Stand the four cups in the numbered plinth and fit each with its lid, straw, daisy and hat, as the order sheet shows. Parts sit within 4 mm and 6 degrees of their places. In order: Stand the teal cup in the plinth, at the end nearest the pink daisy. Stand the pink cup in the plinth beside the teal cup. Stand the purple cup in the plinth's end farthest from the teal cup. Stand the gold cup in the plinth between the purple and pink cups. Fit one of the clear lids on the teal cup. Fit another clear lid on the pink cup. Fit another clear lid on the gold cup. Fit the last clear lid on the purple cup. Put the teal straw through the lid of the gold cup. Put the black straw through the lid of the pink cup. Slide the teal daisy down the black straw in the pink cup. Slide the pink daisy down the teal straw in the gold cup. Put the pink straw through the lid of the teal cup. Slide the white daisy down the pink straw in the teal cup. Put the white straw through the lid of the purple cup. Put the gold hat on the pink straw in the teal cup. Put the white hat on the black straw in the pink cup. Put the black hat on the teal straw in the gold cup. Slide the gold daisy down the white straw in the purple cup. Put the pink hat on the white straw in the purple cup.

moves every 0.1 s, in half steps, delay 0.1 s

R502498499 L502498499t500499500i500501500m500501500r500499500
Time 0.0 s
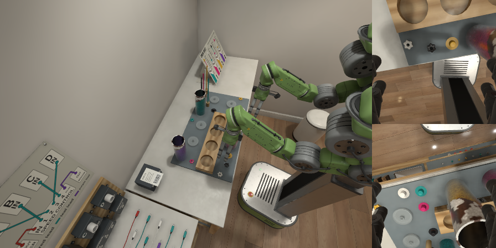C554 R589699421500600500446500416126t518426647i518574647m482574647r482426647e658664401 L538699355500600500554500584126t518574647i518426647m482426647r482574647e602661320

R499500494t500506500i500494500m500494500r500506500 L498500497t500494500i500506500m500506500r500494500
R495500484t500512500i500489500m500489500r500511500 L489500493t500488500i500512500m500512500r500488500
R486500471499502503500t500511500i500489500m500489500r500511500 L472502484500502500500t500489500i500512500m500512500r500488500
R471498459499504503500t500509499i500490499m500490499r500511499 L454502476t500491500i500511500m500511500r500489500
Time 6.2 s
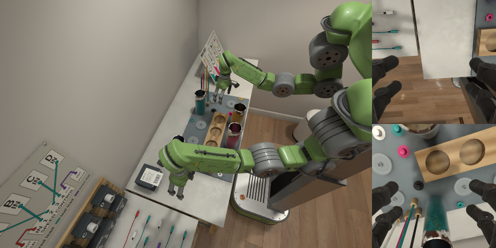C554 R540690436500600500442500418088t518448647i518552646m482552646r482448646e609651412 L483673302500600500543500590088t518552646i518448646m482448646r482552646e556638309

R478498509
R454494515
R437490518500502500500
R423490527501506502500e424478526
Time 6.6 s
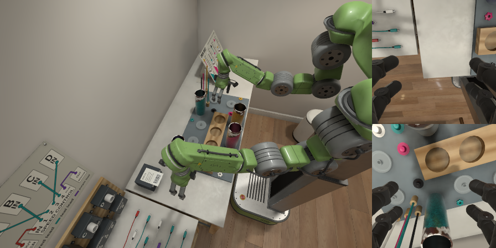C554 R535689438500600500442500418088t518448647i518552646m482552646r482448646e604650414 L484673303500600500543500590088t518552646i518448646m482448646r482552646e556638309

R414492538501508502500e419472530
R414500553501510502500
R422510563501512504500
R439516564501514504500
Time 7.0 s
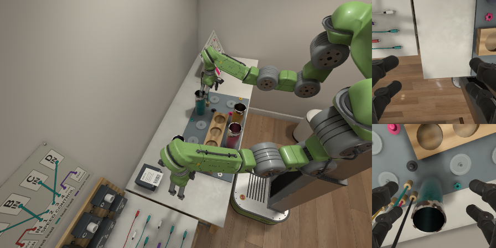C554 R515689447502600500437501422088t518448647i518552646m482552646r482448646e583644423 L483673303499600500543500590088t518552646i518448646m482448646r482552646e556638309

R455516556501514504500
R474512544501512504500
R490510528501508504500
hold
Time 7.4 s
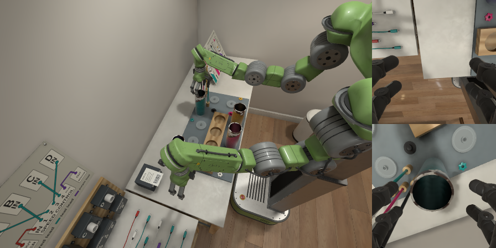C554 R506692458501600500430500428088t518448647i518552646m482552646r482448646e576643429 L483673303500600500543500590088t518552646i518448646m482448646r482552646e556638309

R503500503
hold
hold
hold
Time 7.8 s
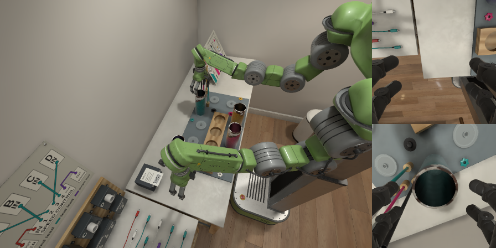C554 R506693459500600500430500429088t518448647i518552646m482552646r482448646e576644429 L483673303500600500543500590088t518552646i518448646m482448646r482552646e556638309

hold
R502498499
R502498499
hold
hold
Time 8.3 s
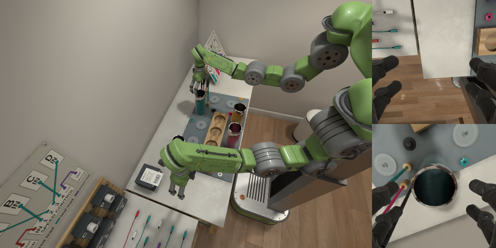C554 R506693459500600500430500429088t518448647i518552646m482552646r482448646e576644429 L483673303500600500543500590088t518552646i518448646m482448646r482552646e556638309

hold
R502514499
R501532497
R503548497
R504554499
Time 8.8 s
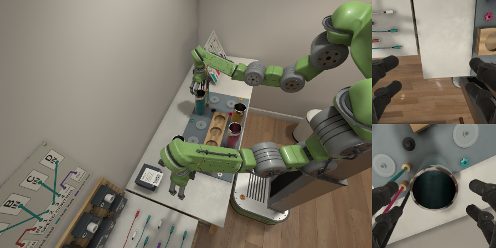C554 R506696459500600500430500429088t518448647i518552646m482552646r482448646e576645429 L483673303500600500543500590088t518552646i518448646m482448646r482552646e556638309

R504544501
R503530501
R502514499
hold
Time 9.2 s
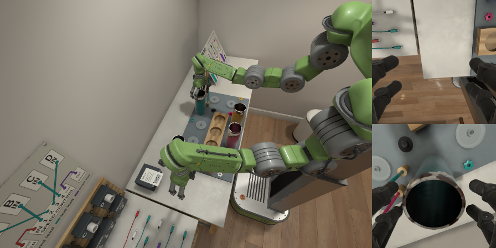C554 R506706459500600500430500429088t518448647i518552646m482552646r482448646e577650428 L483673303500600500543500590088t518552646i518448646m482448646r482552646e556638309

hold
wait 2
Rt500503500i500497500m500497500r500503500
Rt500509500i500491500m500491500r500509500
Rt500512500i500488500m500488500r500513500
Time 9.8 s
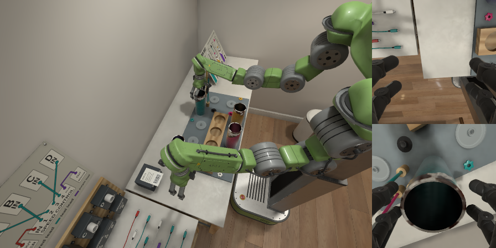C554 R506706459500600500430500429087t518449647i518552647m482552647r482448646e577650428 L483673303500600500543500590088t518552646i518448646m482448646r482552646e556638309

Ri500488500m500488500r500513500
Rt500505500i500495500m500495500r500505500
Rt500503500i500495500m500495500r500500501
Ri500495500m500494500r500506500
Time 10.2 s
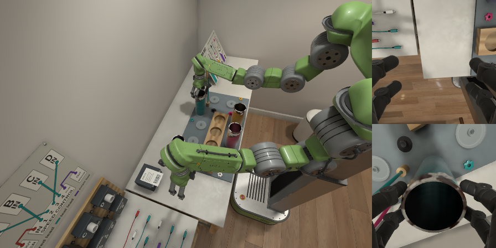C554 R506706459500600500430500429064t518460647i518540647m482540647r482459647e577650428 L483673303500600500543500590088t518552646i518448646m482448646r482552646e556638309

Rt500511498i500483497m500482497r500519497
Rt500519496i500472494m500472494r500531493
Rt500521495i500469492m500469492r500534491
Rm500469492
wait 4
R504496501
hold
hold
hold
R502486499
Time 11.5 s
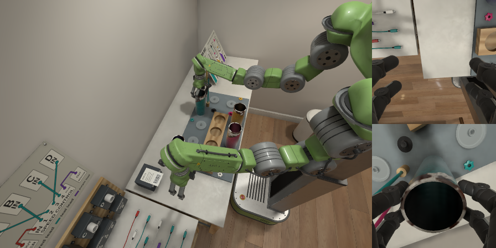C554 R506706459500600500430500429059t519462646i518537646m482538646r482461646e577650428 L483673303500600500543500590088t518552646i518448646m482448646r482552646e556638309

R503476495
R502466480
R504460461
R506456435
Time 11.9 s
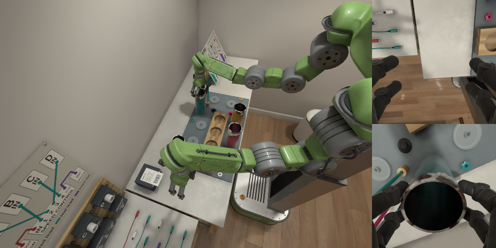C554 R506701456500600500430500429059t519462646i518537646m482538646r482461646e577649427 L483673303500600500543500590088t518552646i518448646m482448646r482552646e556638309

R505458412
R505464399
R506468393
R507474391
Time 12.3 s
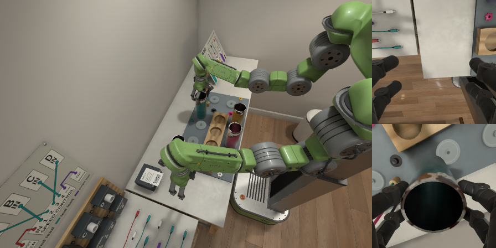C554 R507693435499600501430500429059t519462646i518537646m482538646r482461646e580649417 L483673303500600500543500590088t518552646i518448646m482448646r482552646e556638309

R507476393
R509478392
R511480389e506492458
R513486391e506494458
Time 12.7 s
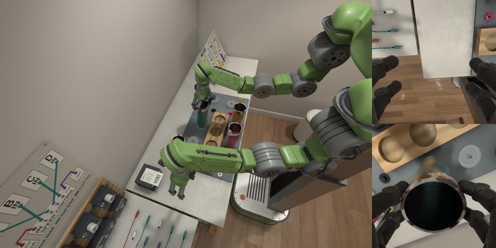C554 R508689416500600501430500429059t519462646i518537646m482538646r482461646e582649410 L483673303500600500543500590088t518552646i518448646m482448646r482552646e556638309

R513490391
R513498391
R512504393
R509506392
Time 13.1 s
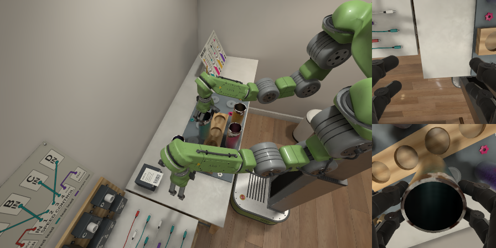C554 R510688390500600501430500429059t519462646i518537646m482538646r482461647e583649399 L483673303500600500543500590088t518552646i518448646m482448646r482552646e556637309

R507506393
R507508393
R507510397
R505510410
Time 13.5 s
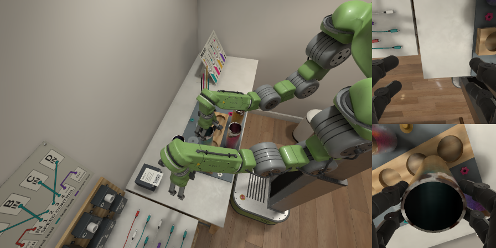C554 R511691367500600501430501429059t519462646i518537646m482538646r482461647e581651389 L483673303500600500543500590088t518552646i518448646m482448646r482552646e556637309

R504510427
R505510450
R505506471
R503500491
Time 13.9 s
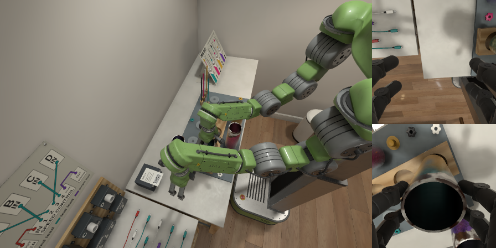C554 R511693355500600501430501429059t519462646i518537646m482538646r482461647e580652384 L483673302500600500543500590088t518552646i518448646m482448646r482552646e556637309

R504498499
hold
hold
hold
hold
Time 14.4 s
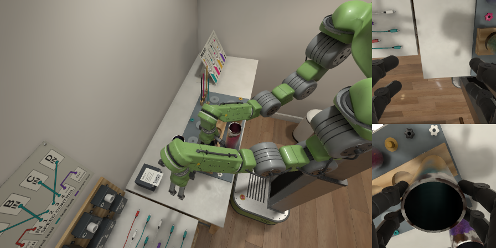C554 R511694355500600500430500429059t519462646i518537646m482538646r482461646e580652384 L483673303500600500543500590088t518552646i518448646m482448646r482552646e556637309

hold
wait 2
R501504504
R500510506
R500518506
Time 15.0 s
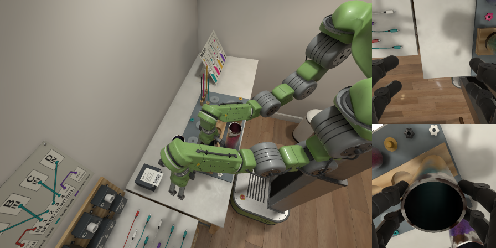C554 R511695355500600500430500429059t519462646i518537646m482538646r482461646e580653384 L483673303500600500543500590088t518552646i518448646m482448646r482552646e556637309

R501522504t499519496i501470492m501469492r501532491
R504526501
R504526501i501470492m501469492r501532491
R504522501i501470492m501469492r501532491
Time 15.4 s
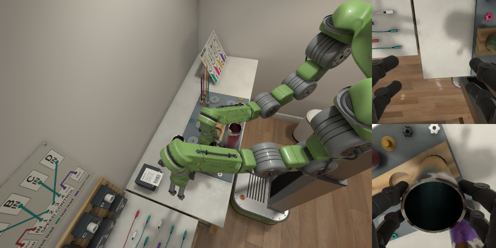C554 R511700355500600500430500429059t519462646i518537646m482538646r482461646e580655384 L483673303500600500543500590088t518552646i518448646m482448646r482552646e556637309

R503512501i501470492m501469492r501532491
Ri501470492m501469492r501532491
R503498501i501470492m501469492r501532491
Ri501470492m501469492r501532491
Ri501470492m501469492r501532491
R503498501t500514498i501477495m501476495r501525495
Rt500505499i500492499m500492499r500509499
R503500501t500499500i500501500m500501500r500499500
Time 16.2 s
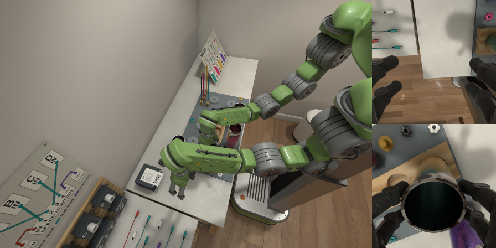C554 R511703355500600500430500429060t519462646i518537646m482538646r482461647e581657384 L483673303500600500543500590088t518552646i518448646m482448646r482552646e556637309

Rt500499500i500501500r500499500
Rt500499500i500502500m500502500r500499500
Rt500498500i500502500m500502500r500499500
Rt500495500i500506500m500506500r500495500
Rt499493500i500507500m500506500r500493500
Rr500495500
Rt500498500i500503500m500502500r500498500
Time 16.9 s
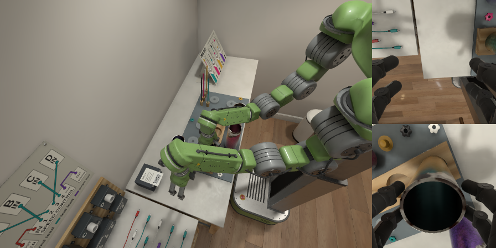C554 R511703355500600500430500429075t519454646i518545646m482545646r482454647e581657384 L483673303500600500543500590088t518552646i518448646m482448646r482552646e556637309

R505498503
hold
R503496501
hold
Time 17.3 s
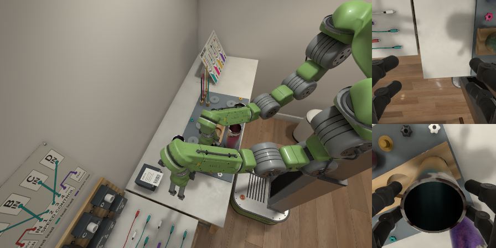C554 R511703355500600500430500429077t519453646i518546646m482546646r482453647e581657384 L483673303500600500543500590088t518552646i518448646m482448646r482552646e556637309

R503494501
R504486501
R505476503 L503498503
R506462504500504500500 L501502510
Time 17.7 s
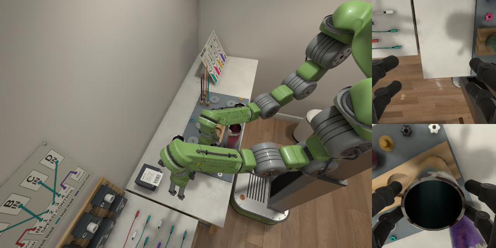C554 R511701355500600500430500429077t519453646i518546646m482546646r482453647e581656384 L483673303500600500543500590088t518552646i518448646m482448646r482552646e556637309

R509456514500510500500 L499506521500502500500
R518456536500518500500 L500514540500508500500
R528466562500526500500 L506524559500514500500
R538474586500532500500 L517532579500520500500
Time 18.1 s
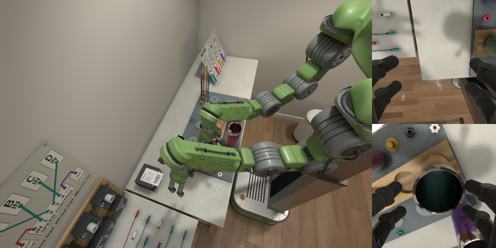C554 R513693360499600500423499436077t519453646i518546646m482546646r482453647e584654388 L482676308500600500547500588088t518552646i518448646m482448646r482552646e556640312

R545482601499534498500 L524532593500526500500
R547488607501534497500 L528530600500526500500
R545494607501536497500 L527526603501524502500
R543498608501538497500 L532522601501522502500
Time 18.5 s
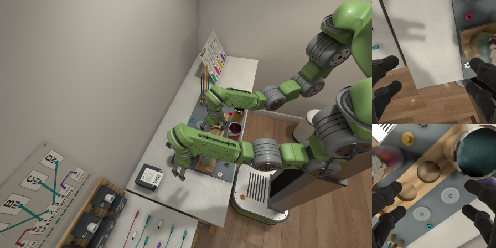C554 R521690378499600499412499453077t519453646i518546646m482546646r482453647e591655395 L486682325500600500560500580088t518552646i518448646m482448646r482552646e559644317

R539500609501542497500 L542518598502520499500
R538502612502546499500 L555514592502518499500
R538504612502548499500 L564510587502516499500e536514520
R542504611501548497500 L572508582500514500500e539516517
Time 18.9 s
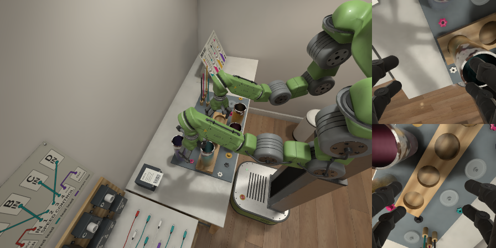C554 R528689400499600499402499481077t519453646i518546646m482546646r482453647e601655404 L494686345500600500571501570088t518552646i518448646m482448646r482552646e565646323

R543502608501544497500 L579506577500514500500e540512512
R547502607502538499500 L584504572502514499500e542504507
R551502606502532499500 L587504567501512497500e542506506
R552500603502528499500 L588504564501512497500e537506503
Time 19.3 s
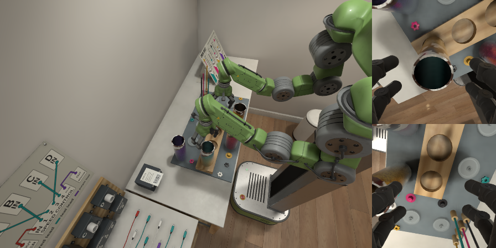C554 R537690423499600499401499512077t519453646i518546646m482546646r482453647e608656409 L510687362499600500578501562088t518552646i518448646m482448646r482552646e574649325

R554500602502526499500 L589506562501512497500e535510504
R558500601502526499500 L592508559501512497500e534512500
R559500599501524497500 L594510556499514498500e533510498
R561500598501522497500 L594514550499514498500e530508497
